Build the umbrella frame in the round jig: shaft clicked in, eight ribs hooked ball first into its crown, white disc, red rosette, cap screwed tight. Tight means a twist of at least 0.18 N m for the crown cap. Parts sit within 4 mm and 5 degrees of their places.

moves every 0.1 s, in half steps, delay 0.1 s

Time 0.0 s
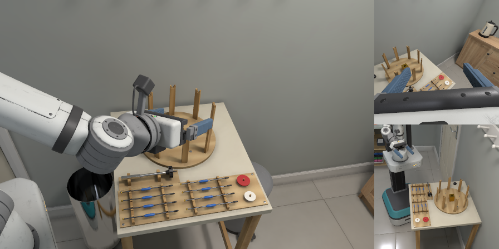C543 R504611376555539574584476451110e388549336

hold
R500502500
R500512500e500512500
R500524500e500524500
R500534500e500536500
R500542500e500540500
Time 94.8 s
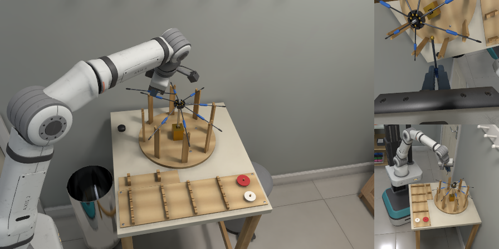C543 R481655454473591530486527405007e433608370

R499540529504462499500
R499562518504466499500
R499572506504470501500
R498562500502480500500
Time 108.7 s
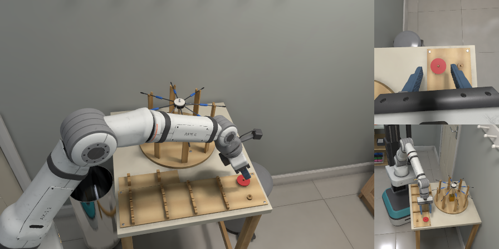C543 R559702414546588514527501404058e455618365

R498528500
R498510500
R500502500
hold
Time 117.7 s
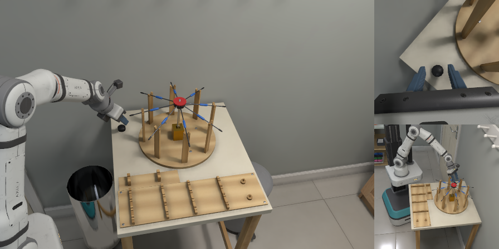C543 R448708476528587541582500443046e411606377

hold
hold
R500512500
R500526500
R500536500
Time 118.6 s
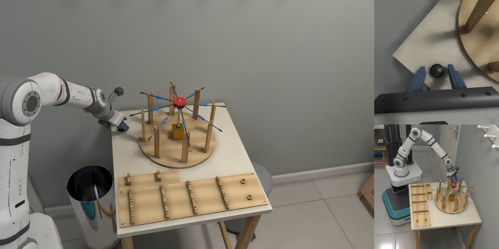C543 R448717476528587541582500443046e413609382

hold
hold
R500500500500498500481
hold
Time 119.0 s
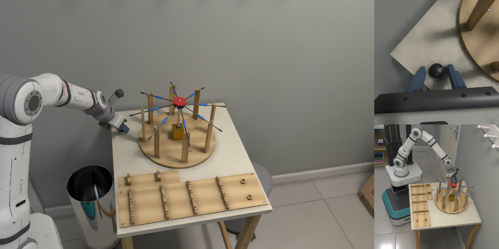C543 R448718476528587541582500443046e413609383

hold
hold
hold
hold
R500500500500500500494
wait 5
R500484500
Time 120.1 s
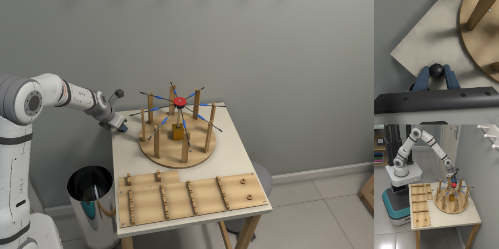C543 R448718476528587541583500444031e413609383

R500466500
R500440500500502498500
R502422500
R504406499500504500500
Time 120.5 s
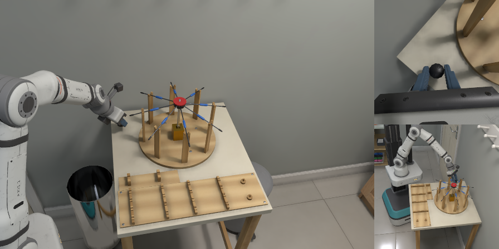C543 R448709476529587541582500443031e412607379

R509400498500506502500
R519400497500508500500
R533404494500510500500
R550412490500510500500
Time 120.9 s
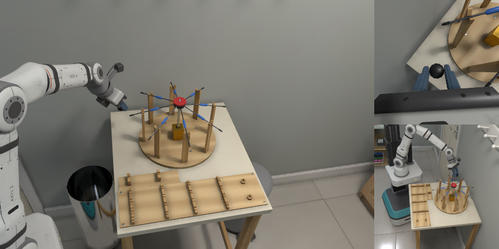C543 R452688475530587540580500440031e410603370

R567422488500512500500
R580434487500512500500
R588448485500512500500
R595462483500512498500
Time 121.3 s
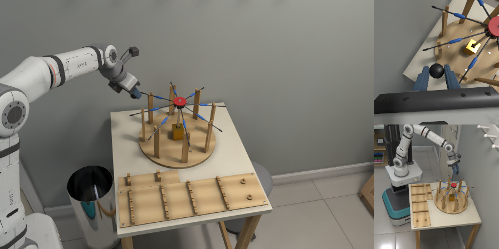C543 R464673473532587537575501434031e412602367

R600472482500510498500
R602482481500510498500
R601490483500510498500
R593494484500510500500
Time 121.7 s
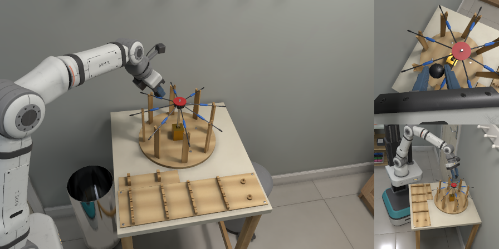C543 R488666468536587535569500427031e419604369

R580498485500508500500
R556504490500506498500
R533506494500504498500
R513504497
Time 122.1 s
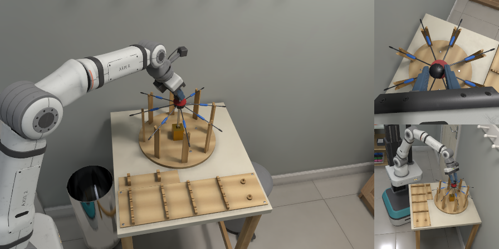C543 R502666466538587533565500424031e426607372

hold
hold
hold
R498504500
R498506500
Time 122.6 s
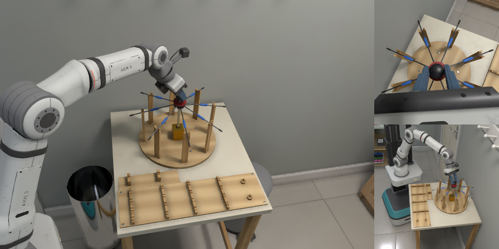C543 R504667465538586533565500424031e427607372

R498508500
R500508500
R500508500
R500508500
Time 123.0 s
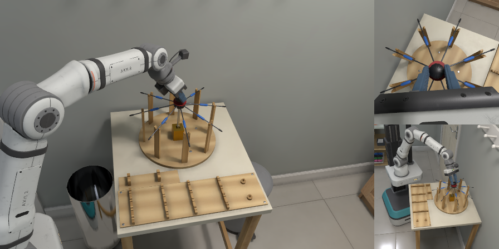C543 R504668465538586533565500424031e427607372

hold
hold
R500500500500500500511
hold
R500500500497500503500
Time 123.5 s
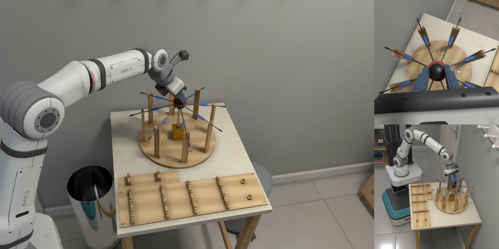C543 R504669465538586533565500424031e427607372

R498500500494500509500
R500502500490502514500
R500502498485502519500
R500502500482502522500
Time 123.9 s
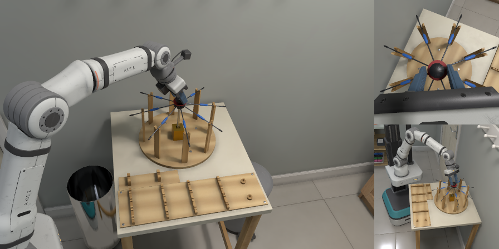C543 R504669465535589530564501423042e429609375

R500504500480504524500
R498504500479504526500
R498502500479502526500
R499500498481502524500
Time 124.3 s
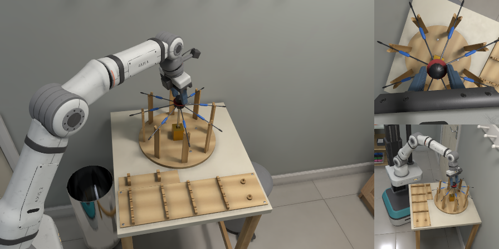C543 R503670465517597515562501422042e437617384

R499500498484502521500
R500500498488502514500
R500500500492502508500
R498500500
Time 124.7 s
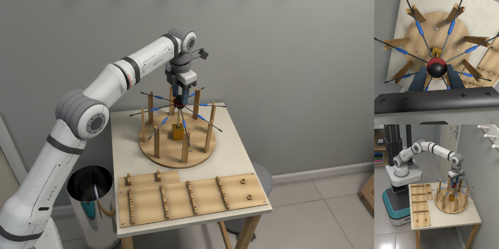C543 R503670465502600503561501421042e445627392

R498500500500500502500
hold
hold
R500500500500500500484
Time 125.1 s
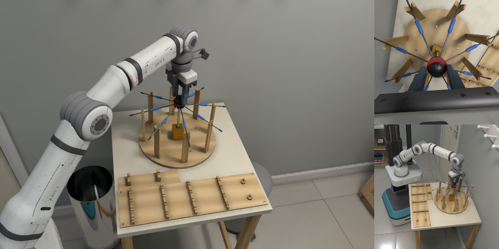C543 R503670465500600501561501421042e446629393

R500498500500504502500
R500498500500522502500
R502500500500544500500
R500500500498570500500
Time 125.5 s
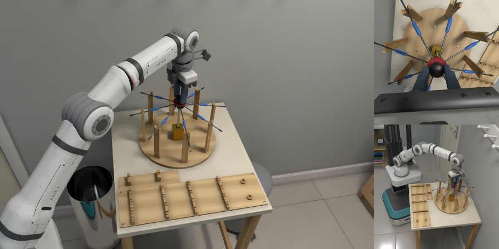C543 R503670465499600501555501417031e446629394

R500500500498592500500
R500500500500602500495
R500500500500604500500
R500500500500604500500
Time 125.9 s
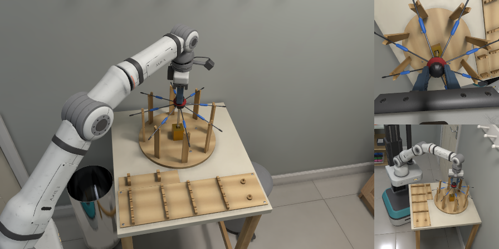C543 R503670465500600501486501401031e446629394

R500500500500604500500
R500500500500604500500
R500500500500604500500
R500500500500604500500
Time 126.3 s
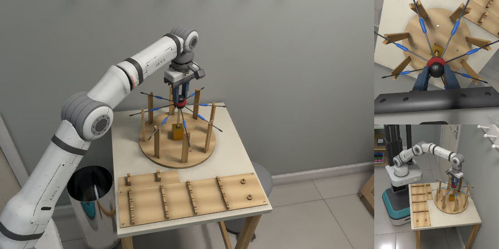C543 R503670465500600501427501432031e446629394

R500500500500604502500
R500500500500604502500
R500500500500604500500
R500500500500604500500
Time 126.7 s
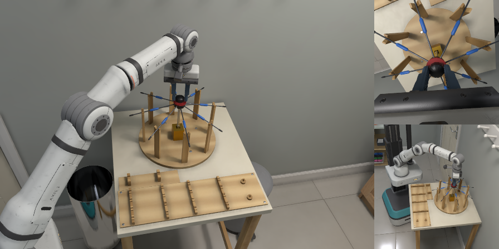C543 R503670465500600501401500513031e446629394

R500500500500604502500
R500500500500604502500
R500502500500604500500
R500502500500604500500
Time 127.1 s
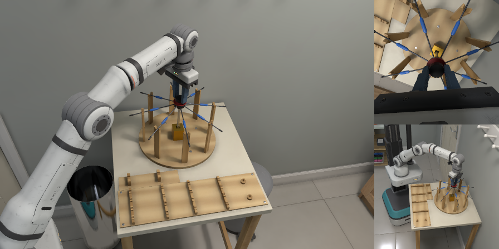C543 R503670465500600500438500579031e446630394

R500502500500604500500
R500502500500604500500
R500502500500604500500
R500502500500604500500
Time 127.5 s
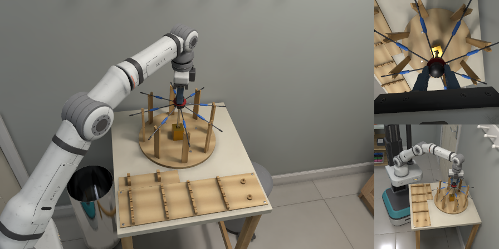C543 R503670465500600500511500599031e446630394

R500502500500604500500
R500502500500604500500
R500502500500604500500
R500502500500604500500
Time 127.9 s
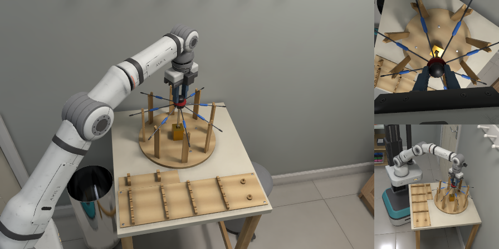C543 R503670465500600500571500570031e446630394

R500502500500604500500
R500502500500604500500
R500502500500600500500
R500502500500582500500
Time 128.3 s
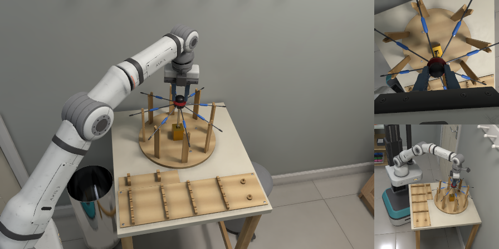C543 R503670465500600501600500491031e446629394

R500502500500560500500
R500502500500532500500
hold
hold
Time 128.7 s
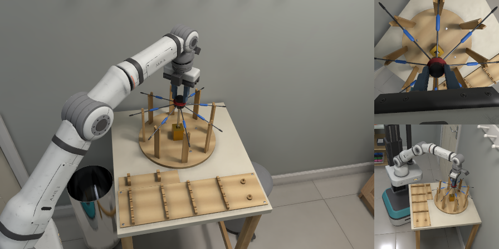C543 R503670465500600501589501455031e446629394

R500502500500500500510
R500502500500500500508
hold
hold
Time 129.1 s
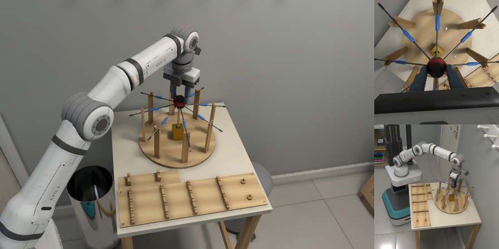C543 R503670465500600501589501455041e446629394

R500498500500494500500
R500498500500476500500
R500500500500452500500
R498500500500424500500
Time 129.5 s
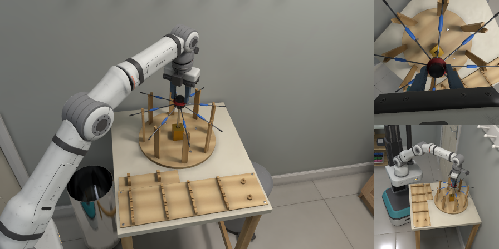C543 R503670465500600501592501462039e446630394

R500500500500402500500
R500498500500394500500
R500498498500390500500
R498500500500390500500
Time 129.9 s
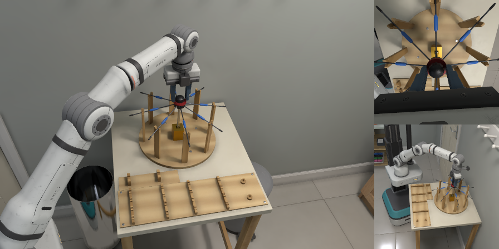C543 R503670465500600500593500537039e447630394

R500500500500390500500
R500500500500390500500
R500498498500390500500
R500498500500390500500
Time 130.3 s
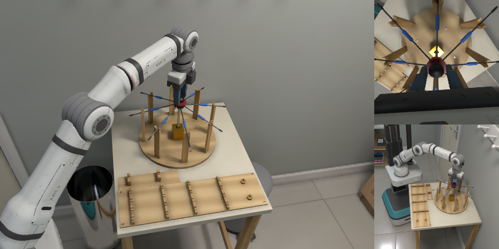C543 R503670465500600500545500589039e446630394

R500500500500390500500
R500500500500390500500
R498498500500390500500
R500500500500390500500
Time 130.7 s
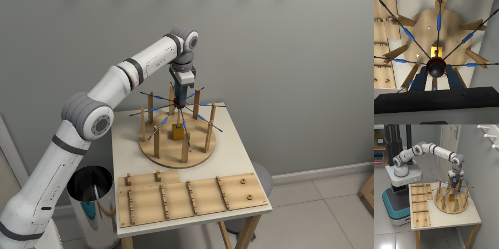C543 R503670465500600500456500590039e446629394

R500500500500390500500
R500500500500392500500
R500500500500390500500
R500500500500390500500
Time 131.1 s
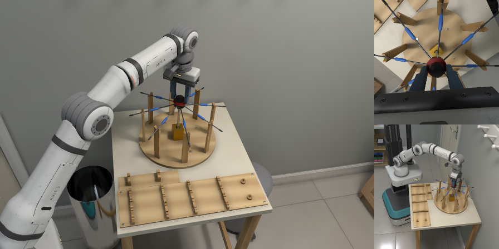C543 R503670465500600501404500529039e446629394

R500498498500390500500
R498498500500390500500
R500500500500390500500
R500500500500390500500
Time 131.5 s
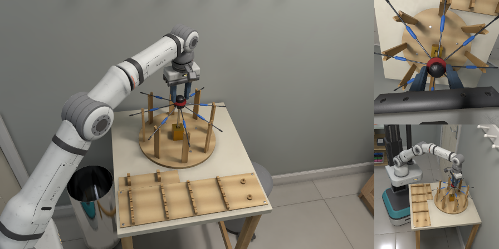C543 R503670465500600501414500449039e446629394

R500500500500390500500
R498498500500390498500
R500500500500390498500
R500498500500390500500
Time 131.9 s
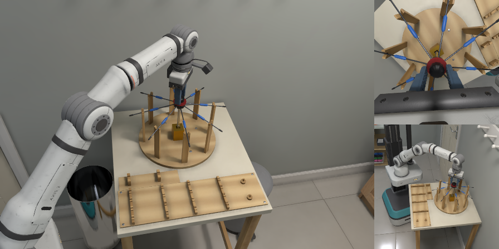C543 R503670465500600500479501402039e446629394

R500500500500394500500
R500500500500414500500
R500498498500438500500
R500500500500466500500
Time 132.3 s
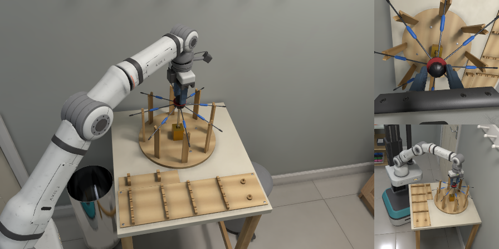C543 R503670465500600500547500412039e446629394

hold
hold
R500500500500500500488
hold
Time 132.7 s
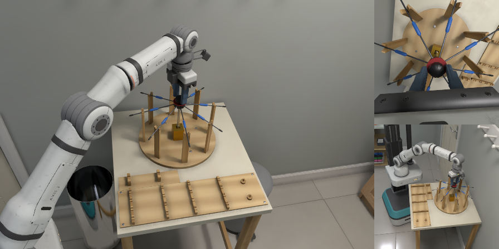C543 R503670465500600501555500417039e446629394

hold
hold
R500500500500504500500
R500500500500524500494
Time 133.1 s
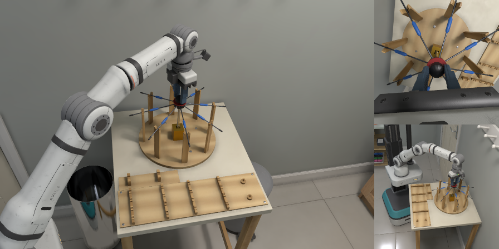C543 R503670465500600501555500417031e446629394

R500500500500548500500
R500500500500576500500
R500500500500598500500
R500500500500608500500
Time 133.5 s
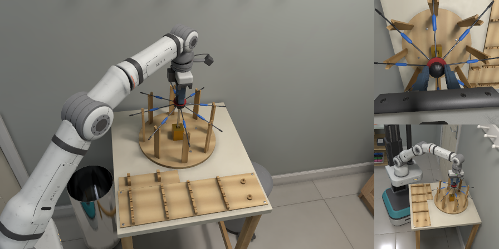C543 R503670465500600500515500401031e446629394

R500500500500610500500
R500500500500610500500
R500500500500610500500
R500500500500610500500
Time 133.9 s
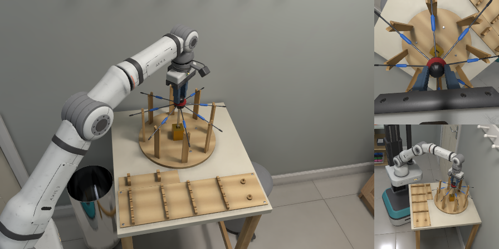C543 R503670465500600500438500422031e446629394

R500500500500610500500
R500500500500610500500
R500500500500610500500
R500500500500610500500
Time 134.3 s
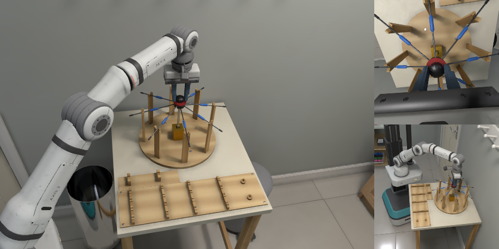C543 R503670465500600500400500492031e446629394

R500500500500610500500
R500500500500610500500
R500500500500610500500
R500500500500610500500
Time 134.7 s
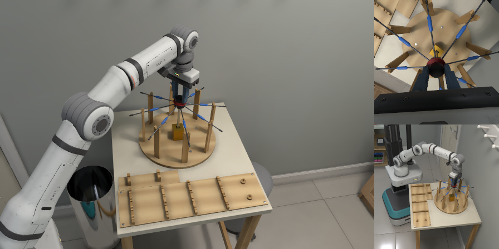C543 R503670465500600500427500568031e446630394

R500500500500610500500
R500500500500610500500
R500500500500610500500
R500500500500610500500
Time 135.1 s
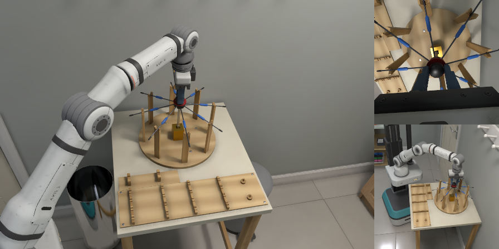C543 R503670465500600500500500600031e446630394

R500500500500610500500
R500500500500610500500
R500500500500610500500
R500502500500610500500
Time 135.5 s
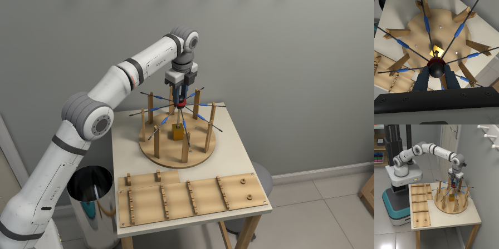C543 R503670465500600500573500568031e446629394

R500502500500610500500
R500502500500610500500
R500502500500606500500
R500502500500588500500
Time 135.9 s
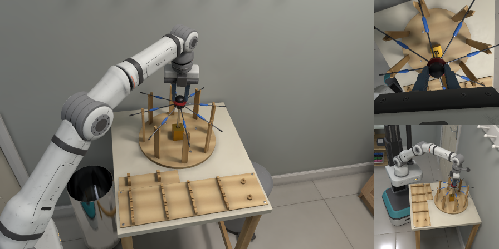C543 R503670465500600501600500493031e446629394

R500502500500564500500
R500502500500534500500
hold
hold
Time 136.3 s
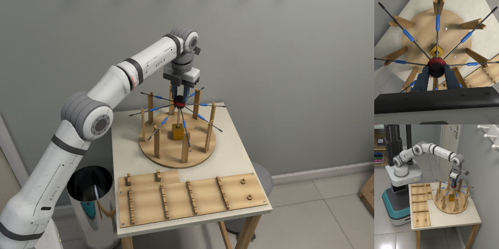C543 R503670465500600501589500455031e446629394

R500500500500500500510
R500500500500500500508
hold
hold
R500500500500496500500
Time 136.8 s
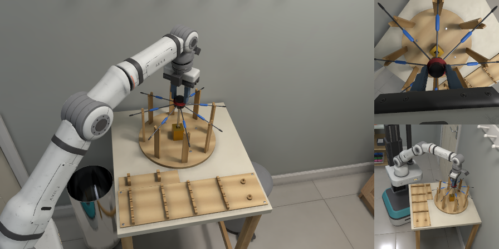C543 R503670465500600501589500455039e446629394

R500500500500476500500
R500500500500452500500
R500500500500424500500
R500498500500402500500
